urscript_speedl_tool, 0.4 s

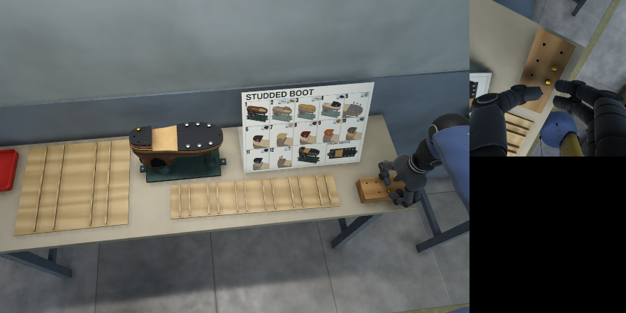R 530 1046 425, -1 100 0, 45 0 -89, 19, tips 0 -21 158, 15 20 160, -15 20 160. Base. Camera 1898, 2 89 46, 100 -2 0

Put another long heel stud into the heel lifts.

speedl(in_tool([0.001, 0.002, 0.015, 0.00, 0.00, 0.00]), a=5)
rq_move(223)
set_thumb([0.000, 0.000, 0.000])
set_index([0.000, 0.000, 0.000])
set_middle([0.000, 0.000, 0.000])
set_base([0.000, 0.000, 0.000])
